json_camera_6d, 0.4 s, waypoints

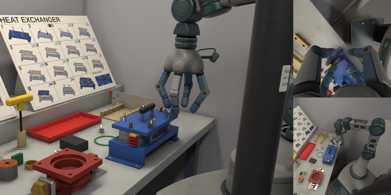R 96 20 945, -5 96 26, -39 22 -90, 61, tips 0 -36 158, 36 0 158, 0 44 159, -36 0 158. Base. Camera 369, 5 -96 -26
{"arm": {"position": [0.096, 0.020, 0.945], "rotation": [0.921, 0.147, -0.361, -0.386, 0.217, -0.897], "gripper": 0.061, "thumb": [0.000, -0.036, 0.158], "index": [0.036, 0.000, 0.158], "middle": [0.000, 0.044, 0.159], "ring": [-0.036, 0.000, 0.158]}, "base": [0.000, 0.000, 0.000]}

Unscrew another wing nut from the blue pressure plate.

{"arm": {"position": [0.060, 0.019, 0.947], "rotation": [0.921, 0.147, -0.361, -0.386, 0.222, -0.895], "gripper": 0.052, "thumb": [0.000, -0.036, 0.158], "index": [0.036, 0.000, 0.158], "middle": [0.000, 0.035, 0.157], "ring": [-0.036, 0.000, 0.158]}, "base": [0.000, 0.000, -0.001]}
